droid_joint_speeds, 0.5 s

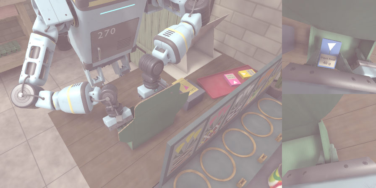R joints 59 43 -62 114 29 -80 62, 489 -204 21, 47 0 -88, 1 -100 0, 9. L joints 115 2 -110 86 -91 70 -96, 475 -48 108, 12 0 -99, 0 -100 0, 55. Torso joints 458. Base. Camera 873 -387 736, -56 39 -73, 57 82 0

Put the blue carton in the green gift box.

[0.00, 0.00, 0.00, 0.00, 0.00, 0.00, 0.00, 1.00, -0.28, -0.15, -0.14, -0.28, -0.17, -0.17, -0.02, 0.52, 0.000, 0.000, 0.000, 0.000]
